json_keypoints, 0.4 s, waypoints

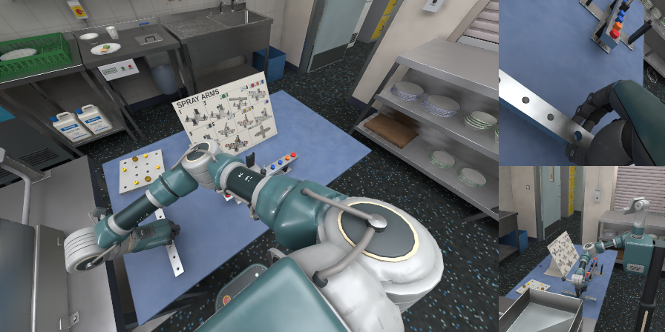R 386 112 48, 0 0 -100, 0 -100 0, 20, tips 16 28 124, 24 64 125, 5 63 125, -10 40 59, -21 39 53. Base. Head -35 54. Camera 114 -41 651, 48 -33 -81, -57 -82 0
{"arm": {"points": [386.3, 111.9, 168.0, 386.4, 132.1, 48.0, 386.4, 92.2, 47.9], "thumb": [15.7, 28.4, 124.0], "index": [23.5, 63.7, 125.2], "middle": [5.3, 63.1, 125.2], "ring": [-9.5, 40.3, 58.8], "little": [-21.1, 39.4, 53.3]}, "base": [0.0, 0.0, 0.000], "head": [-0.607, 0.949]}

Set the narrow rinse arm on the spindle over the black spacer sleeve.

{"arm": {"points": [388.1, 30.5, 196.3, 387.9, 43.4, 76.3, 387.9, 18.1, 76.3], "thumb": [20.2, 69.1, 104.4], "index": [20.6, 42.8, 117.1], "middle": [5.0, 42.8, 115.3], "ring": [-10.5, 41.8, 55.9], "little": [-21.1, 40.4, 51.3]}}
